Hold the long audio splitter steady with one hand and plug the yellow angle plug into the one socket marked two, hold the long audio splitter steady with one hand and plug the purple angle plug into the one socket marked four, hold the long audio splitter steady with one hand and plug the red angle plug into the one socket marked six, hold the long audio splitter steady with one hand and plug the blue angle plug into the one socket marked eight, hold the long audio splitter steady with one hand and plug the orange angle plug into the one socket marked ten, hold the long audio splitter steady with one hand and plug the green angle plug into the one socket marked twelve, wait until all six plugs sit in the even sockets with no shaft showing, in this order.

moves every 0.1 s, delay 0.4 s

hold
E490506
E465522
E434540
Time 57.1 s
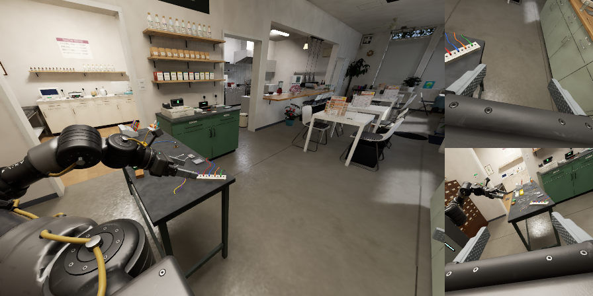C526 R583562285433510574574518565110e635595187 L472577366575553540553489416110e371560304 E550525

E414553
E413553
E435540
hold
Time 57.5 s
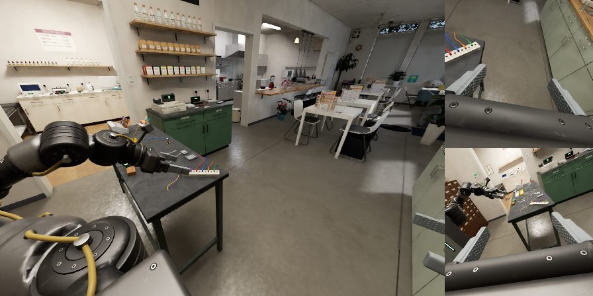C528 R578560292427510568569518571110e638594198 L461576363572553546559489420110e366558294 E545528

hold
hold
hold
hold
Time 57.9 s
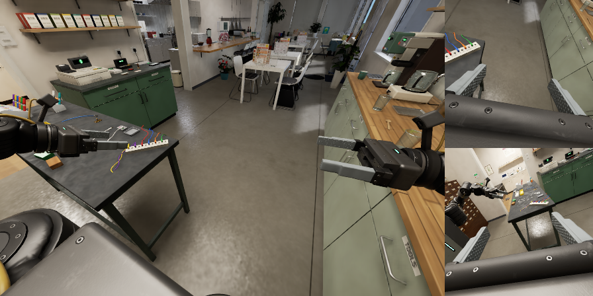C541 R551556316408510539540518590110e639589248 L416571343551553568583489446110e351554244 E525541

hold
L500501502500500500460
L498508510500501499460
L496518520501502497460
L494528533501504496500
L492536542501504495460
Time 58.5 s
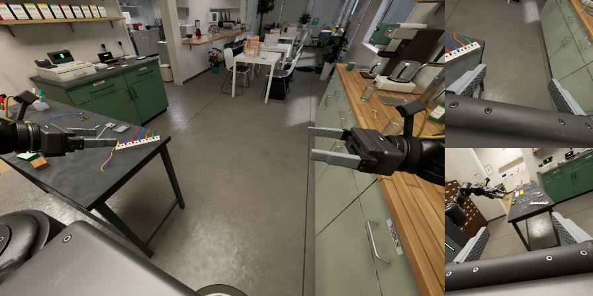C541 R550555317408510537538518591110e639589251 L414571341550553569584489447110e350553242 E524541

L491540546501505494473
L491540546501505494500
L491540546502504494500
L491540547502504494500
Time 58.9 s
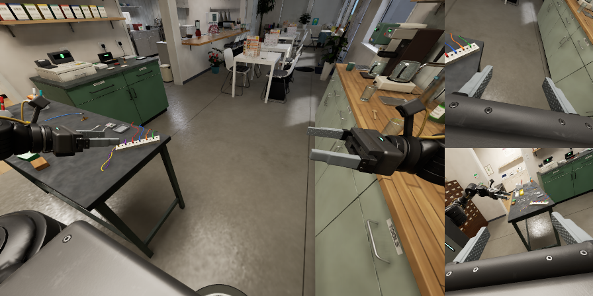C541 R550555317408510537538518591110e639589251 L413577349554551567582487444082e350557247 E524541

L490540547502504494500e504506546
L490538546501505494500e507505550
L489535544501505494500
L488530541501505496500
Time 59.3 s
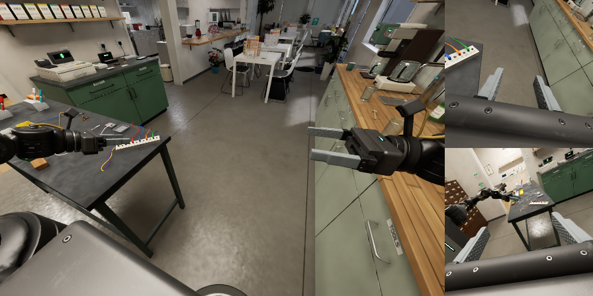C541 R550555317408510537538518591110e639589251 L410593367563545564576481438055e349562262 E524541

L485526537500507503500
L483522535499510511500
L482518531498513518500
L480516528497515522500
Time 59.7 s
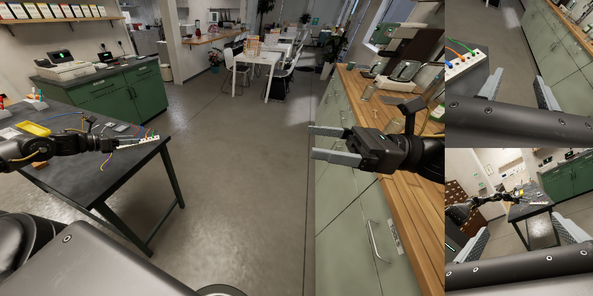C541 R550554317408510537539518591110e639588251 L405610388572537559569475432055e353562287 E524541

L479511524496516524500
L478506522496516524500
L479502520496514522500
L482501517497512519500
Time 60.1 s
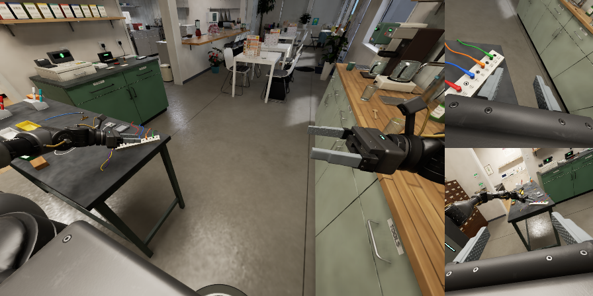C541 R550555317408510537539518591110e639589251 L398619402573550546561484422055e363558308 E524541

L486501513498509515500e543501538
L490501508498506510500e532506525
L495501504498503505500e517505513
Le506502503
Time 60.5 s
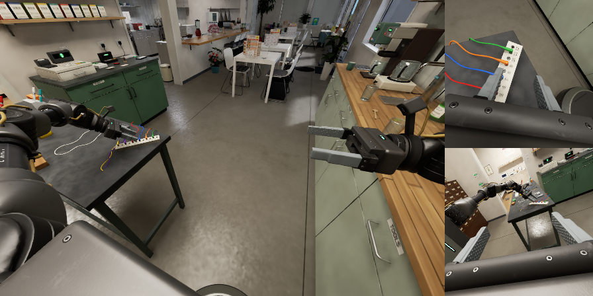C541 R550555317408510537539518591110e639589251 L390621409563571531548496412055e376553326 E524541

hold
hold
hold
L507509503
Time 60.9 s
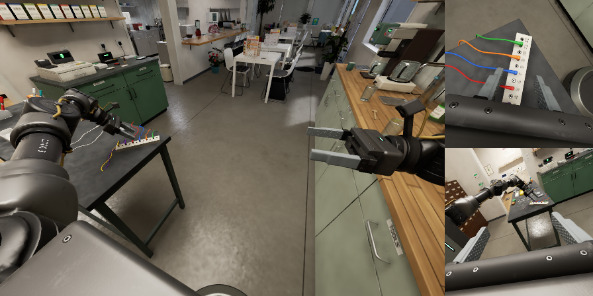C541 R550556317408510537538518591110e639589251 L386623413554581523539500408055e390555337 E524541

L513518505
L516522506
L514520506
L513518505
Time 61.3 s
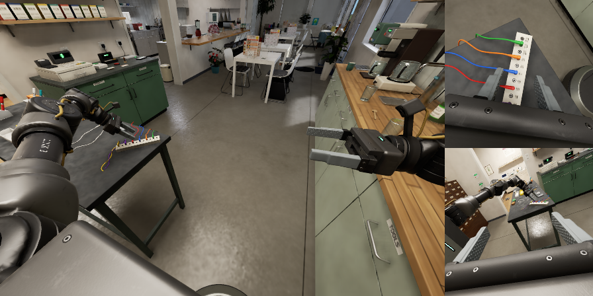C541 R550555317408510537538518591110e639589251 L386623413554581523539500408055e390555337 E524541

L512517505
L511515505
L509513504501500500460
L506508502501500500460
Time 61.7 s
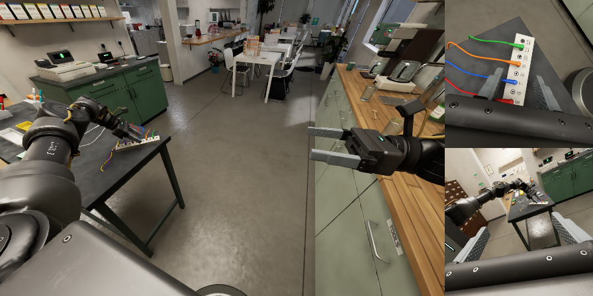C541 R549555317408510537538518591110e639589251 L393632416554581523539500408055e392561339 E524541

L502503501500500500460
L500500500500500500460
L500500500500500500460
hold
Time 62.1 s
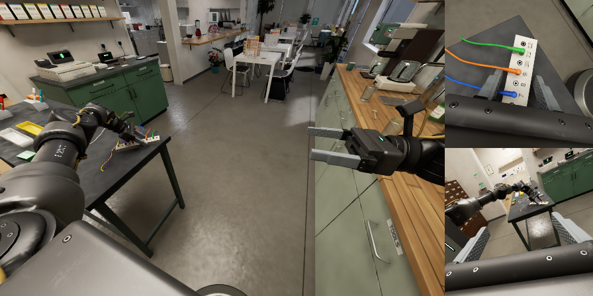C541 R549555317408510537538518591110e639589251 L396637417554581523539500408053e394564340 E524541

hold
hold
L500483500
L500468500
L500471499
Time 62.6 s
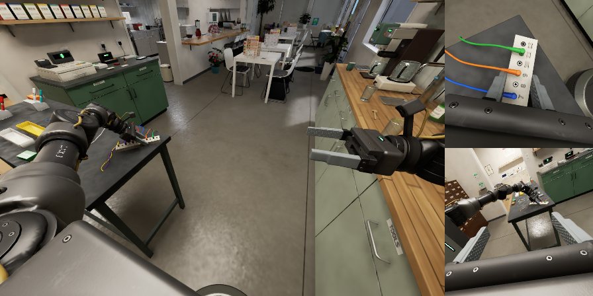C541 R549555317408510537538518591110e639589251 L396637418554581523539500408040e395565340 E524541

L501486498
L500497499
hold
hold
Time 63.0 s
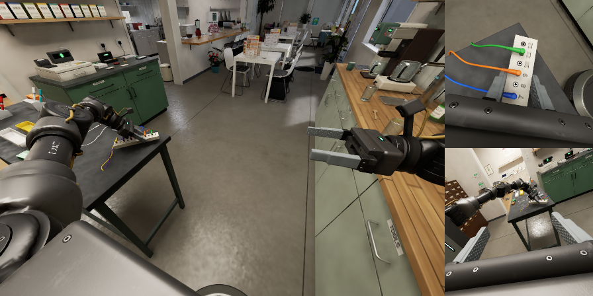C541 R550555317408510537538518591110e639589251 L396629418554581523539500408040e393558339 E524541

hold
R501498499 L500496499
R501494499e500494500 L500492500e502495501
R500487500e500487500 L500487500e502488501
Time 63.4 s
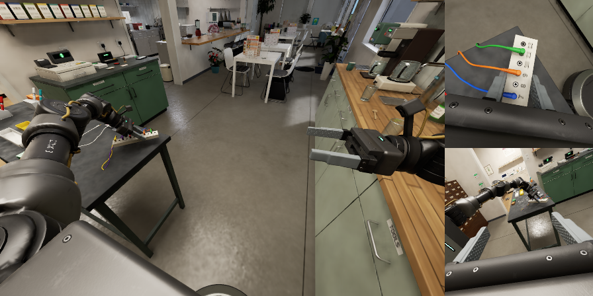C541 R550555317408510537538518591110e639589250 L396629417555581523539500408040e393557339 E524541

R500480499e500481500 L501480500e501481501
R500476499e500477501 L500475499e499477500
R500474499e500476502 L500472499e499475499
R500476499e500478501 L500475499e499477500
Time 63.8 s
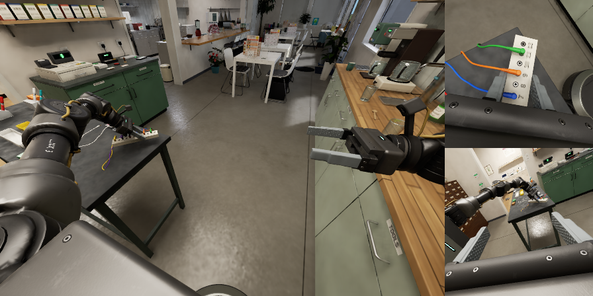C541 R550555317408510537538518591110e639589251 L396628418555581523539500408040e393558339 E524541

R500480499e500481500 L500479500e500480500
R501482500e500482499 L500481500e500482500
R501482500e500482499 L500481499e500481500
R501480499e500480500 L500478499e500480500
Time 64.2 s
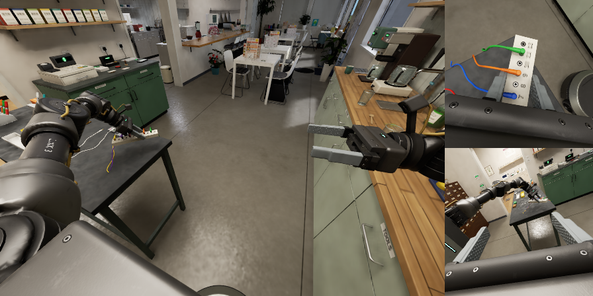C541 R549553317408510537538518591110e639589252 L396627418555581523539500408040e393558339 E524541

R500481499e500482500 L500480499e500481500
R500482499e500482500 L500480500e500482500
R500484499e499483499 L500483500e500483500
R501482499e500481499 L500481500e500481500
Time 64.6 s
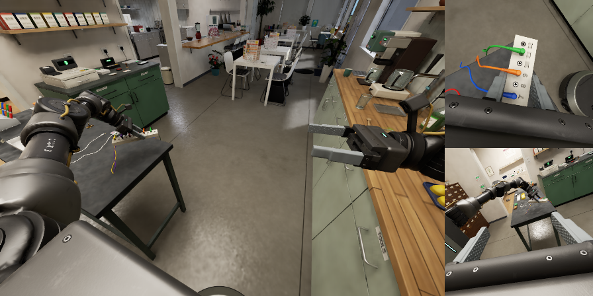C541 R550553317408510537538518591110e639588251 L396627417555581523539500408040e393556339 E524541

R501481499e500481499 L500480499e500481500
R500481499e500482500 L500480499e500481500
R500482499e499482500 L500481499e500482500
R500481500e499481500 L500480500e500481500
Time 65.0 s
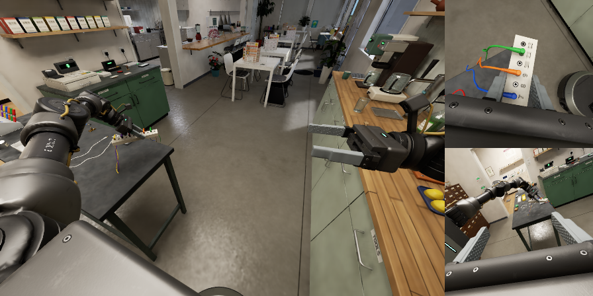C541 R549554317408510537538518591110e639589251 L396627418555581523539500408040e393557339 E524541

R500480500e500480500 L500479500e500480500
R500481499e500481500 L500480499e500481500
R501483499e500483499 L500481499e500482500
R501487499e499486498 L500485499e501485500
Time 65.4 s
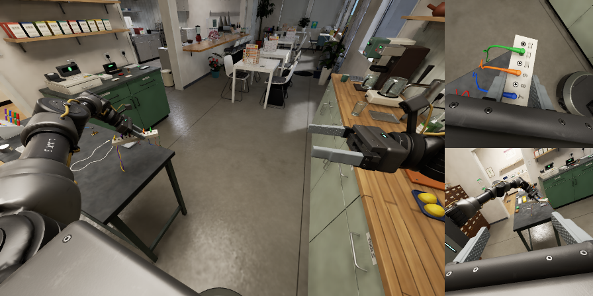C541 R549554317408510537538518591110e639589251 L396627418555581523539500408040e393558339 E524541

R501493499e499491497 Le501491501
hold
L500499500
R500499500
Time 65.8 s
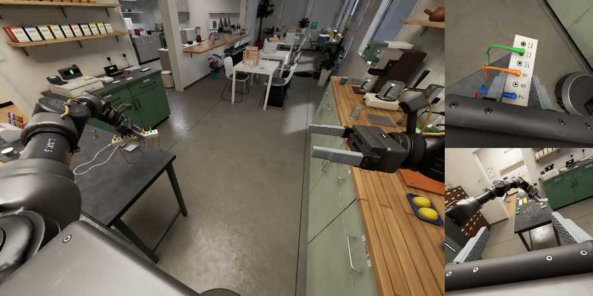C541 R550554317408510537538518591110e639589251 L396627418555581523539500408040e393557339 E524541

hold
hold
hold
hold
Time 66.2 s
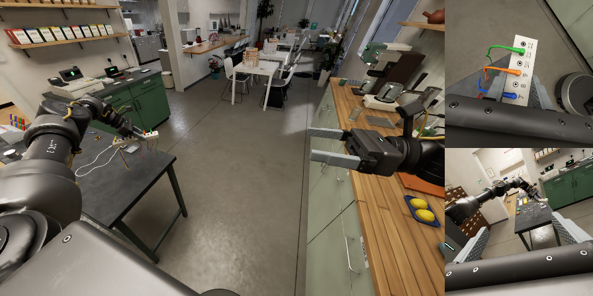C541 R550556317408510537538518591110e639589250 L396629417555581523539500408040e393558339 E524541

hold
hold
hold
hold
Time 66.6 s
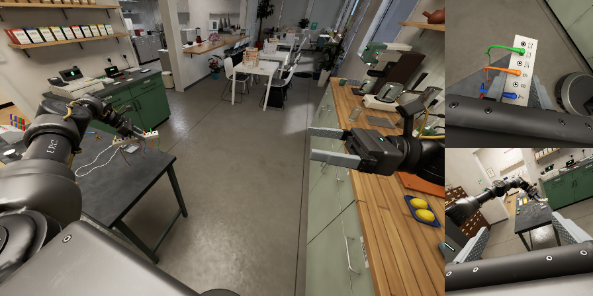C541 R550555317408510537538518591110e639589251 L396629418555581523539500408040e393558339 E524541

L504499499500499500500
L522502494500495500500e482491489
L542504487500492500500e466492475
L554502482500491501500e461499469
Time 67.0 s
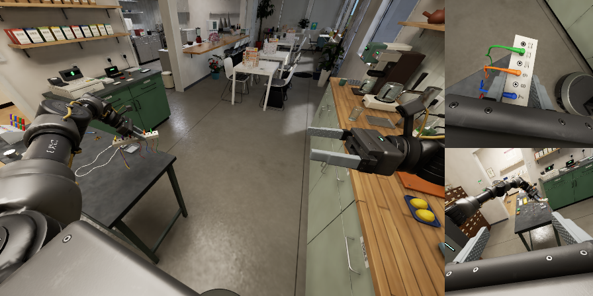C541 R550555317408510537538518591110e639589251 L396629418555581523539500408040e393558339 E524541

L555500482500491501500e471504475
L557501483500490500500e481505483
R501502501499501501460 L558504484500489499500e490505489
R501513506496503505460 L557507486500486499500e497505498
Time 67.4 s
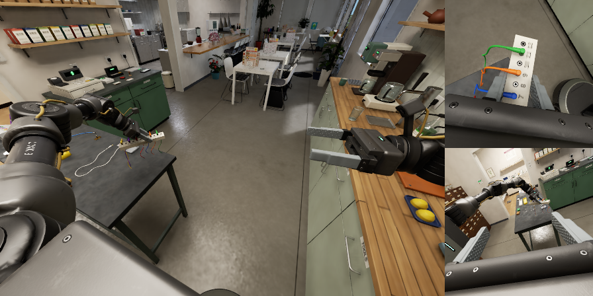C541 R550555317408510537538518591110e639589250 L408631415553581527546500411040e386556334 E524541

R501526511493507509460 L557509486500484499500e505504505
R501542518488511515460 L557509487500483499500
R501552522485514519460 L557509488500483500500
R501559524484515521472 L556511488500483500500
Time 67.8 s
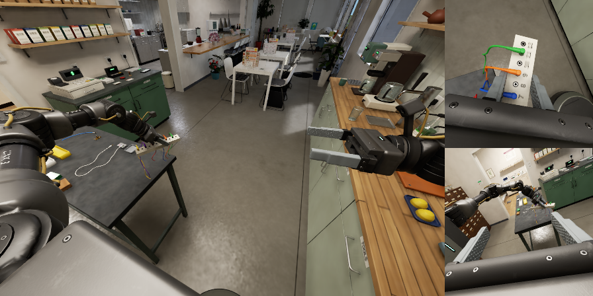C541 R550557318408509538539521590095e639591250 L433632408546581537561500421040e377558327 E524541

R502559526484516521500 L556511488500483500500
R502561526483516521500 L555512488500482500500e542508529
R502562526483516521500 L555512488500482500500e552507531
R503560525484516521500 L554511489500482501500e560507531
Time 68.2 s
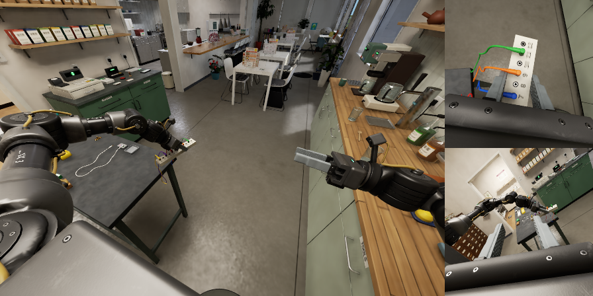C541 R550577326416496553546547576038e630613241 L456637403537580547579500438040e384562333 E524541

R503561525483516521500 L555512489500481501500e570510529
R503562525483516521500 L555513488500480500500e576511525
R503563525483516521500 L555513487500480500500e582512519
R503562525483516521500 L553513487499480501500e587513511
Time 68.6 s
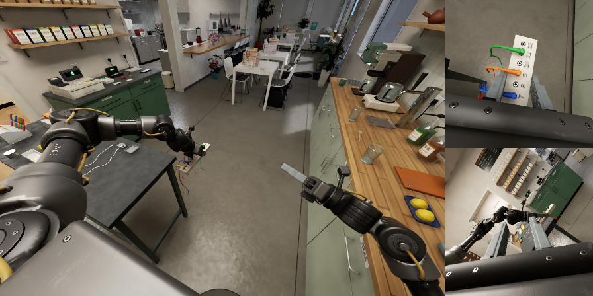C541 R551598336429489570543572555038e618628232 L476642399526580554590500457040e398564342 E524541

R502562525483516521500 L553514487499480501500e589514503
R502558524484515519500 L550514487500481500500e586509495
R500553523486514518500 L547513487500482500500e584500489
R495540523490510513500 L540510488500484500500e575494485
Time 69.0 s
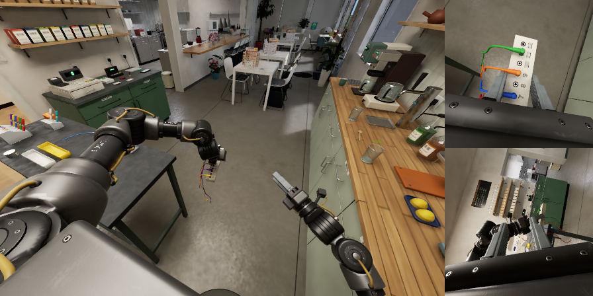C541 R552624346450489586527592527038e599641225 L498647394510580559599500483040e428568352 E524541

R490527523494506507500 L533507490500487501500e562493483
R486516526 L524505493500491500500e543497485
R483512527 L517503496499493500500
R484509524 L508502498
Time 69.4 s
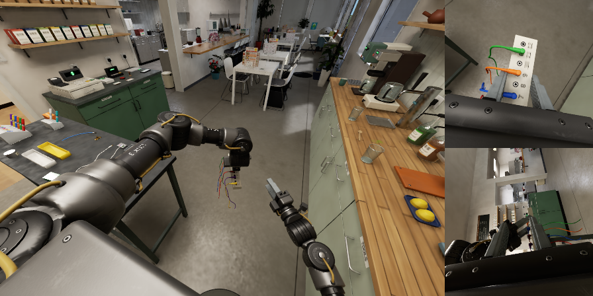C541 R551648357470498596502600503038e576647227 L520653389493580560599500512040e470571349 E524541

R487506518
R493503510
L500498499
hold
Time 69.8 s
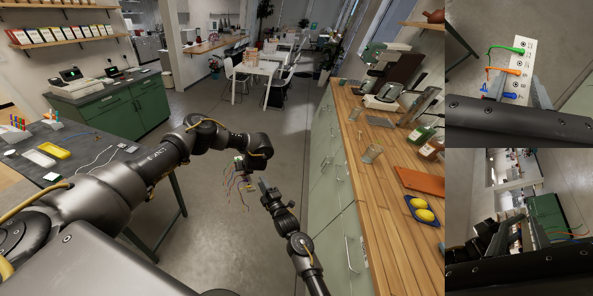C541 R545654367472499596500600501038e570645238 L527655387486580558597500522040e483571344 E524541

R500499499
hold
hold
hold
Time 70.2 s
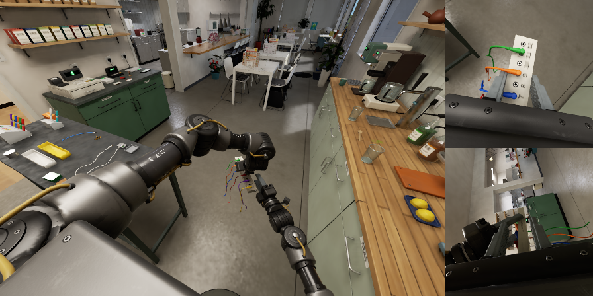C541 R544655370473500596500600500038e568644241 L527655387487580558598500522040e484571344 E524541

hold
hold
hold
hold
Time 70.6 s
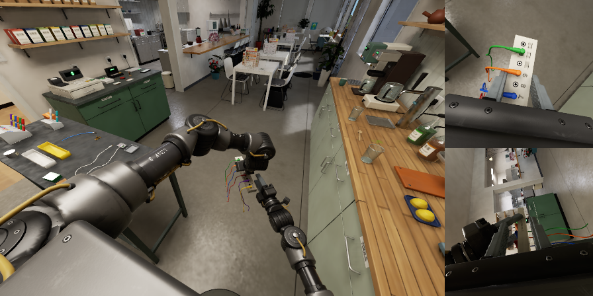C541 R544655369473500596500600500038e568644240 L527655387487580558598500522040e484571344 E524541

hold
hold
hold
hold
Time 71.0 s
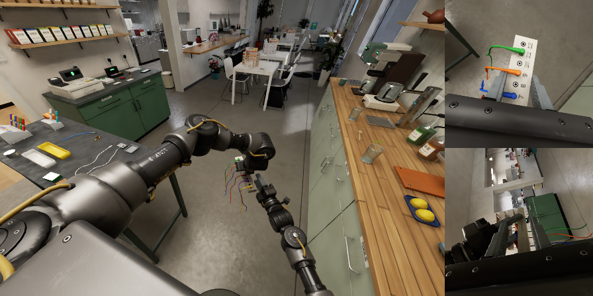C541 R544655369473500596500600500038e568644240 L527655387487580558598500522040e483571344 E524541

hold
hold
hold
hold
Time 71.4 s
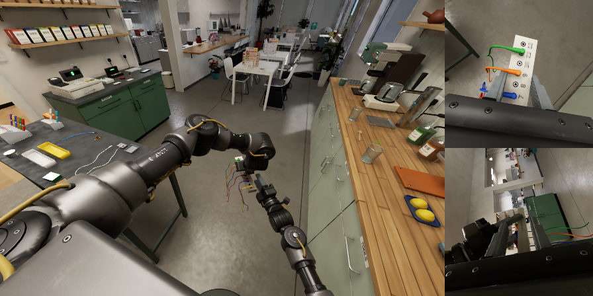C541 R544655369473500596500600500038e568644240 L527655387487580558598500522040e483571344 E524541

hold
hold
hold
hold
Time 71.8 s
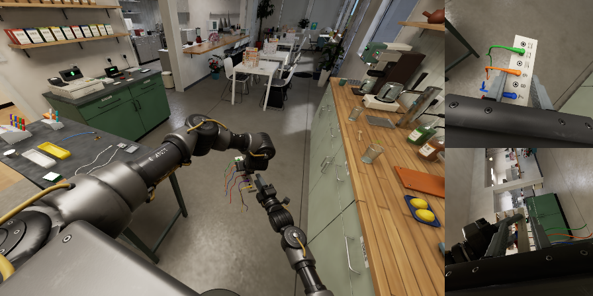C541 R544655369473500596500600500038e568644240 L527655387487580558598500522040e483571344 E524541

hold
hold
hold
hold
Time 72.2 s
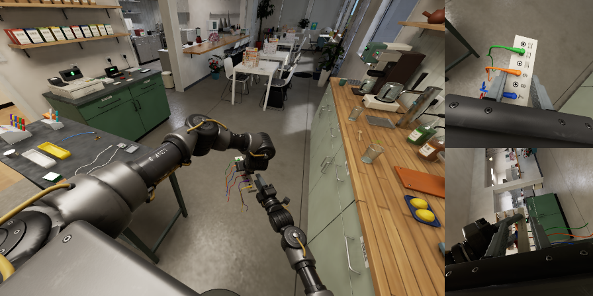C541 R544655369473500596500600500038e568644240 L527655387487580558598500522040e483571344 E524541

hold
hold
hold
hold
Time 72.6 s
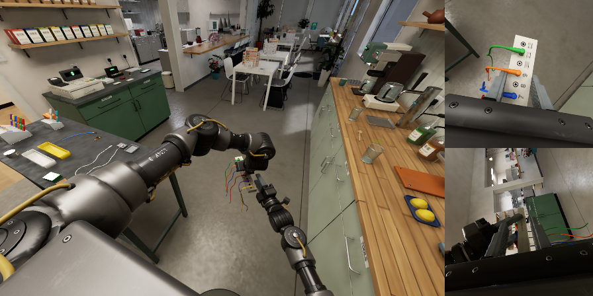C541 R544655369473500596500600500038e568644240 L527655387487580558598500522040e483571344 E524541

R499500500
R494500500
R488499500
R483499500
R482499500
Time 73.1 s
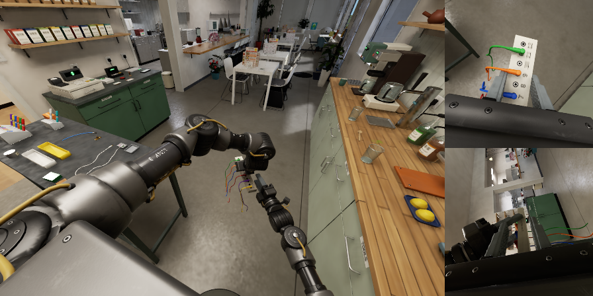C541 R544655369473500596500600500038e568644240 L527655387487580558598500522040e483571344 E524541

R484500500
R488500500
R493499500
hold
